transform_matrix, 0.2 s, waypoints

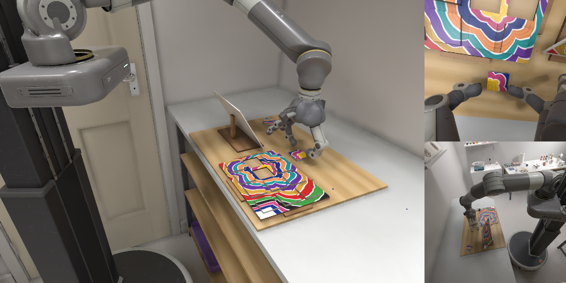R 666 120 900, -2 3 -100, -50 86 4, 49, tips 0 -37 158, 30 124 157, 0 35 161, -30 125 157. Base. Camera 444 -673 1369, -6 87 -48, 100 5 -4
matrix: -0.866 -0.500 -0.015 0.666 -0.501 0.865 0.034 0.120 -0.003 0.037 -0.999 0.900; gripper: 0.049; thumb: 0.000 -0.037 0.158; index: 0.030 0.124 0.157; middle: 0.000 0.035 0.161; ring: -0.030 0.125 0.157
base: 0.000 0.000 0.000

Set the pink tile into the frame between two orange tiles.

matrix: -0.891 -0.454 -0.024 0.660 -0.455 0.890 0.028 0.126 0.009 0.036 -0.999 0.896; thumb: 0.000 -0.038 0.158; index: 0.030 0.125 0.157
